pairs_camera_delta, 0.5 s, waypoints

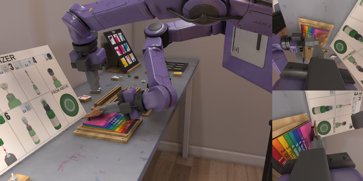R -106 64 892, -90 20 38, -30 -93 -20, 1. L -128 -15 815, 10 82 57, -95 -9 30, 0. Base. Camera 1273, -1 -95 -32

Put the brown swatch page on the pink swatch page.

R: position x=+1 y=+8 z=+2 rotation rx=+0.0 ry=+0.0 rz=+0.0 grip=-1 | L: position x=+0 y=+0 z=+0 rotation rx=+0.0 ry=+0.0 rz=+0.0 | base forward=+0 left=+0 turn_left=+0.0
